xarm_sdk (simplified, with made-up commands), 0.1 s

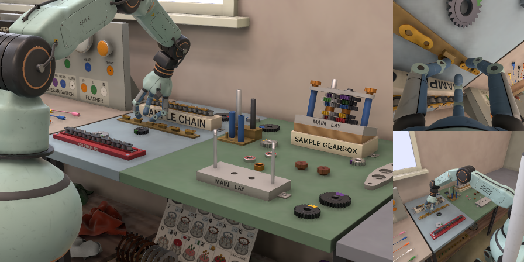R 588 270 33, -10 41 -91, -24 88 42, 33, tips 0 -25 147, 21 12 146, -21 12 146. Base. Camera -635 -969 480, 73 62 -28, 64 -77 -1
arm.set_servo_cartesian([587.5, 269.6, 32.9, 155.2, 0.6, -165.2])
arm.set_gripper_position(196)
arm.move_thumb(0.0, -24.7, 146.5)
arm.move_index(21.0, 11.9, 146.2)
arm.move_middle(-21.1, 12.1, 146.3)
base.move(0.0, 0.0, 0.0)

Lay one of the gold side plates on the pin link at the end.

arm.set_servo_cartesian([587.0, 276.0, 30.9, 155.0, 0.2, -165.3])
arm.set_gripper_position(201)
arm.move_thumb(0.0, -26.0, 147.2)
arm.move_index(20.6, 12.0, 146.3)
arm.move_middle(-20.4, 11.5, 146.6)
